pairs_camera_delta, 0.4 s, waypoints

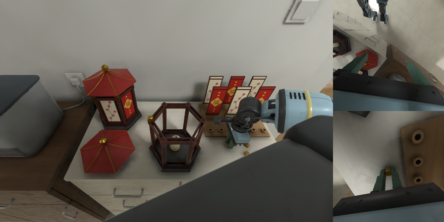R 275 143 639, -1 70 72, 0 -72 70, 17. L -299 109 181, 0 70 71, -92 28 -27, 110. Base. Head -23 46. Camera 578, 0 -70 -72

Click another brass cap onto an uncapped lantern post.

R: position x=-28 y=-102 z=-95 rotation rx=-0.2 ry=+0.6 rz=+0.1 grip=-17 | L: position x=+0 y=+0 z=+0 | base forward=+0 left=+0 turn_left=+0.0 | head pan=+0.1 tilt=+0.0
